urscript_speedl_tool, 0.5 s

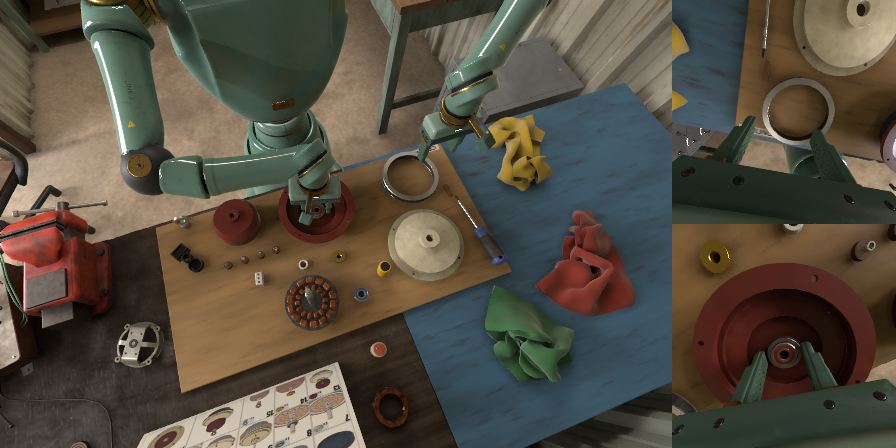R -46 750 349, -1 100 0, -100 -1 -7, 44. L 238 654 452, 0 100 0, -94 0 -34, 69. Base. Camera 801, 0 93 38, 100 0 0

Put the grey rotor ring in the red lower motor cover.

speedl(in_tool([0.032, 0.115, -0.092, 0.00, 0.00, 0.00]), a=5) # right
rq_move(165) # right
speedl(in_tool([-0.028, 0.063, 0.161, 0.00, 0.00, 0.00]), a=5) # left
rq_move(47) # left
set_base([0.000, 0.000, 0.000])
